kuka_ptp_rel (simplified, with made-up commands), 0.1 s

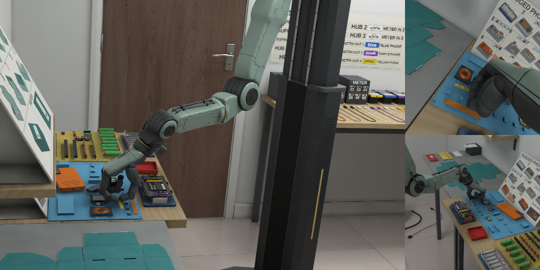R joints -13 13 73 -17 -54 42, 663 104 13, 2 12 -99, 94 -35 -2, 0, tips 22 45 128, 25 64 130, 8 52 85, -13 49 76. Torso joints 777. Camera 1319 1510 705, -53 -80 -29, -85 53 9

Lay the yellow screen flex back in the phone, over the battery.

PTP_REL {A1 -0.10, A2 -1.81, A3 3.90, A4 0.02, A5 -2.18, A6 -0.03}
